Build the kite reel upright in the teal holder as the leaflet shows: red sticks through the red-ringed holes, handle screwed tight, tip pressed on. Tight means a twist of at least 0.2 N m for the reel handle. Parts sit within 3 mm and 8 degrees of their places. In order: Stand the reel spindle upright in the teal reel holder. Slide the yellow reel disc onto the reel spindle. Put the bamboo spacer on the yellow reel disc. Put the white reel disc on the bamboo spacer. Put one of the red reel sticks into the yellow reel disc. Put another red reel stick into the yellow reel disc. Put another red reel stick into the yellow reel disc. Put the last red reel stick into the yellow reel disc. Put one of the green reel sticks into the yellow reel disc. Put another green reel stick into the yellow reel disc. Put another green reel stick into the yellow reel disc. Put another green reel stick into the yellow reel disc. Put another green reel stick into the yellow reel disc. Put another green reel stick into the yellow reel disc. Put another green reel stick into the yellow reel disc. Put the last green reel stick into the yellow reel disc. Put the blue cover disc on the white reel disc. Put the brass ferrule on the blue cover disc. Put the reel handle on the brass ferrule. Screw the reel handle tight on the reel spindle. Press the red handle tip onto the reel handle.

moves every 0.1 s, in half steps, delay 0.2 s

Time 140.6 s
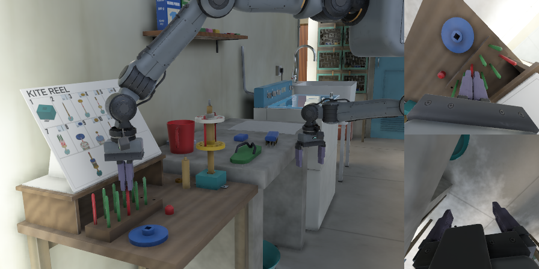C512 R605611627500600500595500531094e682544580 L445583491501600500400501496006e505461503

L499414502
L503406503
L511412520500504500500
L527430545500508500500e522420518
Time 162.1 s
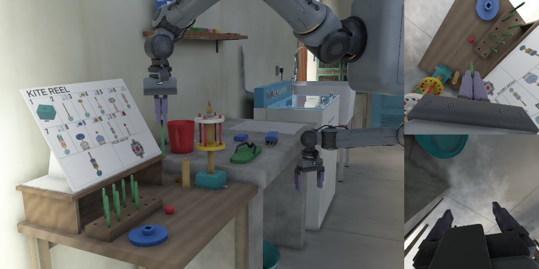C512 R605638627500600500595500531094e682571580 L467544529499600500400499496006e525446489

L547444571
L551448574
L553454574
L552456576
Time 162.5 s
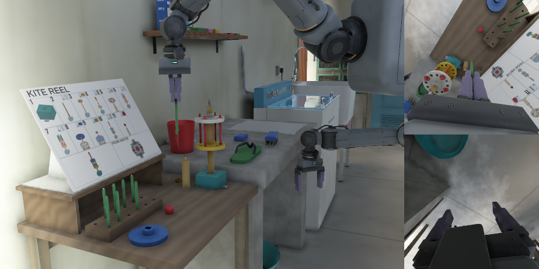C512 R605638627500600500595500531094e682571580 L478531545500600500400500496006e528440492

L550458576501502498500
L544466568
L537478555
L523498531
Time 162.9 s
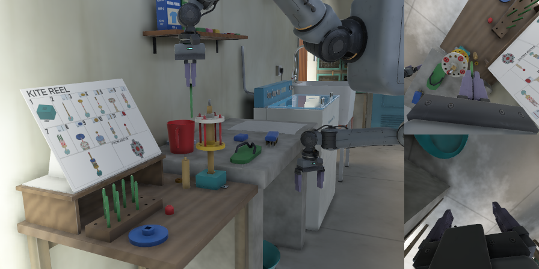C512 R605638627500600500595500531094e682571580 L489521561500600500400500497006e527437497

L508514510
L500514500
hold
hold
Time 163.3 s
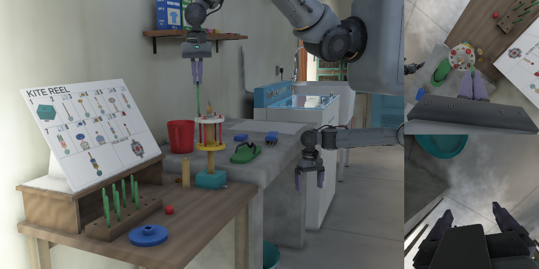C512 R605638627500600500595500531094e682571580 L493521567500600500400500497006e525437501

hold
L500506500
L500512500
L500518500
L500526500
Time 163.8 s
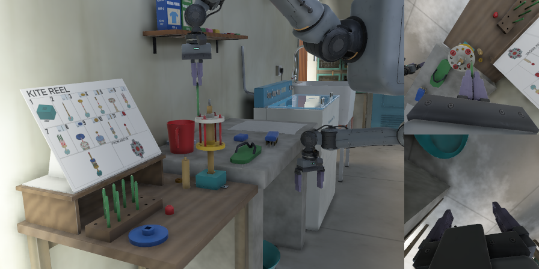C512 R605638627500600500595500531094e682571580 L493522567500600500400500497006e525437501

L500548500
L500568500e478526504
L500578500e476530506
L500574500e476532506
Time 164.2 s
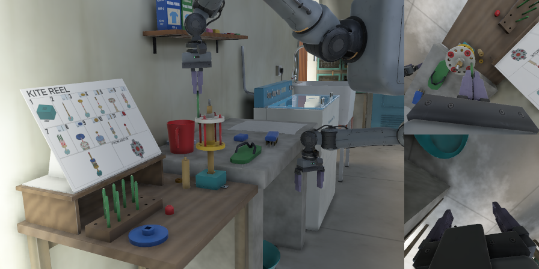C512 R605638627500600500595500531094e682571580 L493531567500600500400500497006e522440500

L500558500
L500542500
L501526498
L500514500
